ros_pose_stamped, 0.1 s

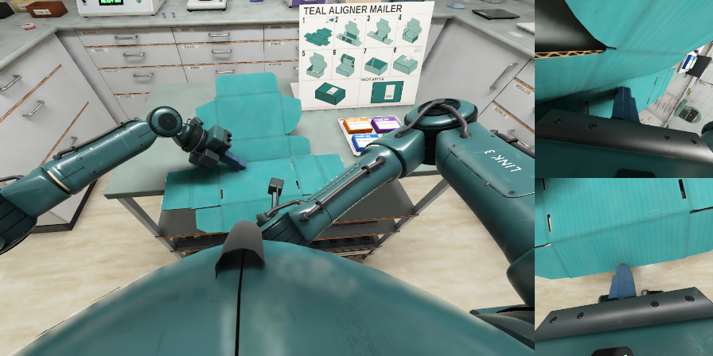R 318 -23 861, 50 5 -86, 9 -100 0, 0. L 489 31 896, 0 -70 -71, -2 -71 70, 0. Base. Head -5 52. Camera 102 -6 1326, 62 -5 -79, -9 -100 0
right_pose: {position: {x: 0.3178, y: -0.0227, z: 0.8612}, orientation: {x: -0.965, y: -0.043, z: -0.260, w: 0.012}}
right_gripper: {position: 0.0000}
left_pose: {position: {x: 0.4891, y: 0.0306, z: 0.8958}, orientation: {x: 0.925, y: -0.010, z: 0.003, w: 0.380}}
left_gripper: {position: 0.0000}
base: {forward: 0.0000, left: 0.0000, turn_left: 0.000}
head: {pan: -0.089, tilt: 0.907}

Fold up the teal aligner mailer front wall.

right_pose: {position: {x: 0.3188, y: -0.0231, z: 0.8584}, orientation: {x: -0.966, y: -0.042, z: -0.256, w: 0.013}}
left_pose: {position: {x: 0.4883, y: 0.0314, z: 0.8839}, orientation: {x: 0.928, y: -0.006, z: -0.002, w: 0.373}}
left_gripper: {position: 0.0005}
base: {forward: 0.0002, left: 0.0000, turn_left: 0.000}
head: {pan: -0.088, tilt: 0.906}
